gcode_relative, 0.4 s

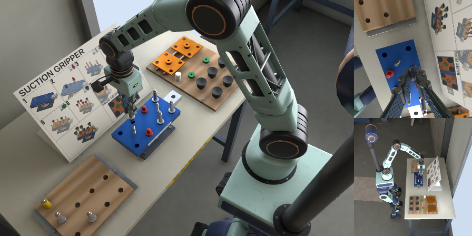R 486 28 960, 0 1 -100, 99 -15 0, 12. Base. Camera 43 483 1794, 29 -50 -82, -86 -51 0

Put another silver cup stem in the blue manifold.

G91 G1 X-0.5 Y-1.9 Z-5.1 A0.0 B0.0 C0.0 S0.3
